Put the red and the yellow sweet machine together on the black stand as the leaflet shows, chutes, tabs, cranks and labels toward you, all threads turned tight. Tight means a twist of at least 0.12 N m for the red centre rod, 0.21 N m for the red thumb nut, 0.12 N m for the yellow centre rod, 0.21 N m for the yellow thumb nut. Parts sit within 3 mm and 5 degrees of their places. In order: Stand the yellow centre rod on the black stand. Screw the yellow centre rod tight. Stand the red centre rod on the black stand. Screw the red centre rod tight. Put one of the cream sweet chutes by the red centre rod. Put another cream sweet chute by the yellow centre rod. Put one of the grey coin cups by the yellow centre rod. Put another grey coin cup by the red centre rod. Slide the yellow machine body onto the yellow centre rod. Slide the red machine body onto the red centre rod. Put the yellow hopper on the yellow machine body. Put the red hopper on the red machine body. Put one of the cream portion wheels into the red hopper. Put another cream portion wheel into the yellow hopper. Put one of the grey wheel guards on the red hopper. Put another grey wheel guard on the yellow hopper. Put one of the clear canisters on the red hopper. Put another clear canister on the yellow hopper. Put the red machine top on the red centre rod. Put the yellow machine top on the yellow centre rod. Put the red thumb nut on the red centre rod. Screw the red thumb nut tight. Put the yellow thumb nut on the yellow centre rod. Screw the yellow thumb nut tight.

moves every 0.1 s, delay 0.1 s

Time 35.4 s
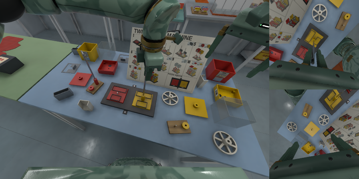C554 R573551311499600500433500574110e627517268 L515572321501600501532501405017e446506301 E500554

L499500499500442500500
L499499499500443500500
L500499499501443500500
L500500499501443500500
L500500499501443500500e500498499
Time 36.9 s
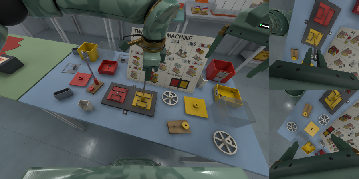C554 R573551311499600500433500574110e627517268 L515573321501600501512499599017e445507301 E500554

L500500499500554500500
L500500500499556500500
L501500501499557500500
L501500502499558500500
L502500502499558500500
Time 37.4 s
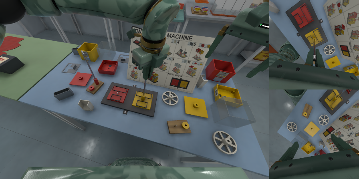C554 R573551312499600500433500574110e628517268 L514573320501600501589498546007e445506302 E500554

L503500503499558501500
L504500503499558501500
L504500503500558501500
L505500502500558501500
L506500502500558501500
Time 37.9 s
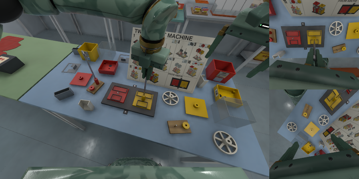C554 R573551312499600500433500574110e628517268 L514573320502600501575499434007e445506301 E500554

L507500501500558501500
L508500501500558500500
L508500500500558500500
L508500499500558500500
L508500498500559500500
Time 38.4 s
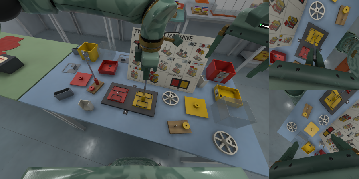C554 R573551311499600500433500574110e628517268 L513573321501600501488501401007e445505301 E500554

L508500497499559500500
L508500496499558500500
L507500495499558500500
L507500495499558501500
L506500494499558501500
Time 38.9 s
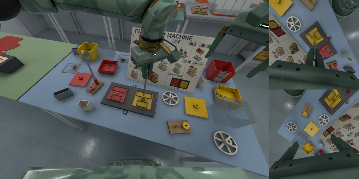C554 R573551311499600500433500574110e628517267 L514573322502600502403502476007e445505300 E500554

L505500494499556501500
L504500494499545501500
L503500494499533501500
L503500494499518501500
hold
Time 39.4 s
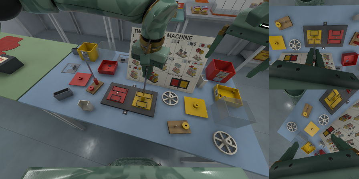C554 R573551311499600500433500574110e628517267 L514573321502600502416501555007e445505300 E500554

hold
hold
L501499498500500500500
hold
hold
hold
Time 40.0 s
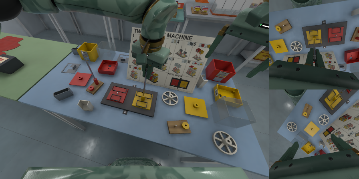C554 R573551311499600500433500574110e627517267 L514573322502600502418501557007e445505301 E500554

L500499499500500500500
hold
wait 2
L501500497499483501510
L502500495499464501500
L502500495500452501500
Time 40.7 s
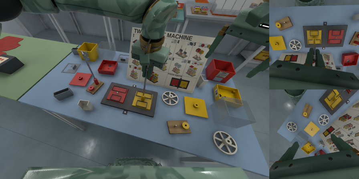C554 R573551311499600500433500574110e628517267 L514573321502600501409501542018e445505301 E500554

L500499498501446501500
L500499499500444500500
L500500499500443499500
L500500499501443500500
L500499499501443500500
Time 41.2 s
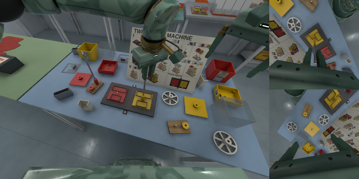C554 R573551312499600500433500574110e627517268 L515573321501600501417501444017e446505301 E500554

L500499500501442500500
L499500500501442500500
L500500499501443500500
L500499499501443499500
L500499500501443499500
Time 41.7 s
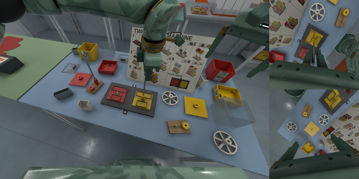C554 R573551311499600500433500574110e627517268 L515573320501600501512501401017e446506301 E500554

L500499500500443500500
L500500499500443500500
L500500499501443500500
L499499499501443500500
L500499499501442500500
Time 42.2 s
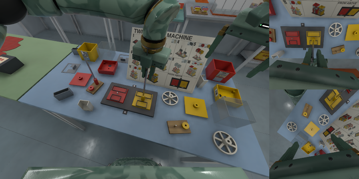C554 R573551311499600500433500574110e627517267 L515573321501600501593499464017e445507301 E500554

L500500499501442500500
L500500500500443500500e501498499
L500499500500443500500
L500499499501443500500
L500499499501443500500
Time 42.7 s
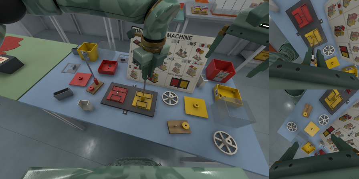C554 R573551311499600500433500574110e627517267 L515572320501600501568499574017e445506301 E500554

L500500499500445500500
L500500500500454500500
L500500500501470500483
L500499499500500500500
L499499499500528500500
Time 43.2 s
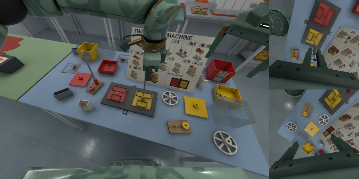C554 R573551311499600500433500574110e627517267 L515573321501600501508499600007e445507301 E500554

L499499499500545500500
L500499500499554500500
L500499500499557500500
L500499501499558500500
L501499502499558500500
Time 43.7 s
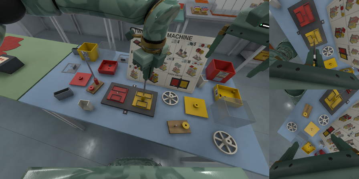C554 R573551311499600500433500574110e628517268 L515573320501600501584498554007e445506302 E500554

L502499503499557500500
L503499503499557501500
L504499503499558501500
L505499503499558501500
L506499503500558501500
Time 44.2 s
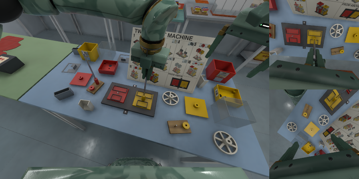C554 R573550311499600500433500574110e628517268 L514573320502600501588499452007e445506301 E500554

L507499503500559500500
L507499502500559500500
L508499501500558500500
L509499500500558500500
L509499499500558500500
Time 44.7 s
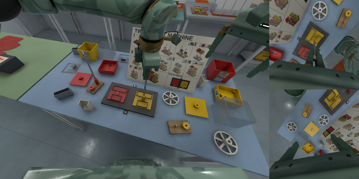C554 R573550311500600500433500574110e628517267 L513573321501600501498501400007e445505301 E500554

L509499498499558499500
L509499497499558500500
L508499496499558500500
L508499495499558500500
L507499494498558500500
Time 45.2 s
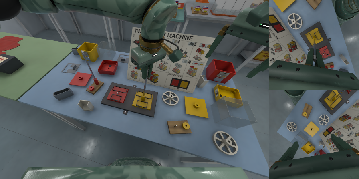C554 R573551311499600500433500574110e628516267 L514573321501600502410502455007e445505300 E500554

L506499494498558501500
L505499494498556501500
L504499495499546501500
L503499495499533501500
L503499496499518501500
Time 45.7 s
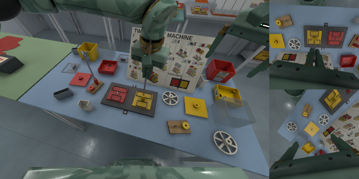C554 R573551311499600500433500574110e628517267 L514573321502600502412501548008e445505301 E500554

hold
hold
L501499499500500500500
hold
hold
